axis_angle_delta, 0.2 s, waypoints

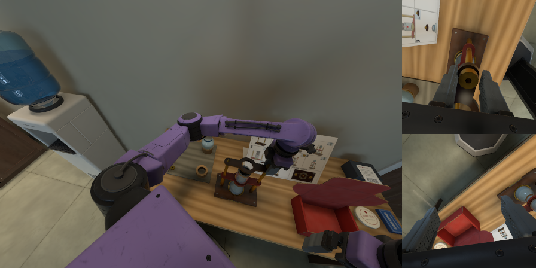R 281 -159 414, 0 0 -100, 0 100 0, 94. L 490 30 298, 0 0 -100, -85 -52 -1, 35. Base. Head 43 48. Camera 108 54 793, 49 46 -74, 68 -73 0

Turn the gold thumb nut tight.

right position: 0.0 0.1 0.1
left position: 0.0 0.0 0.1; rotation: 0.00 0.00 1.00 36.1
base: 0.0 0.0 0.0
